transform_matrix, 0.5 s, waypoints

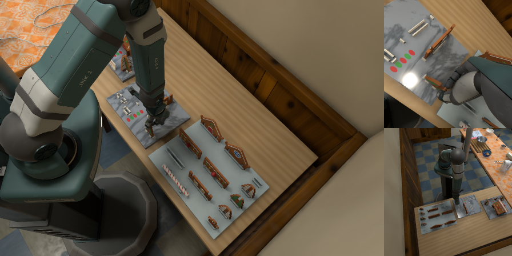R 282 210 102, -41 -28 -87, 70 51 -50, 0, tips 19 35 124, 19 50 107, 6 44 68. Base. Camera 340 -249 998, 10 45 -89, 100 -5 8
matrix: -0.586 0.701 -0.407 0.282 0.810 0.513 -0.284 0.210 0.009 -0.496 -0.868 0.102; gripper: 0.000; thumb: 0.019 0.035 0.124; index: 0.019 0.050 0.107; middle: 0.006 0.044 0.068
base: 0.000 0.000 0.000

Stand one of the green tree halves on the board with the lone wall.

matrix: -0.633 0.683 -0.364 0.282 0.774 0.563 -0.288 0.212 0.008 -0.465 -0.886 0.093; thumb: 0.020 0.038 0.123; middle: 0.006 0.044 0.069
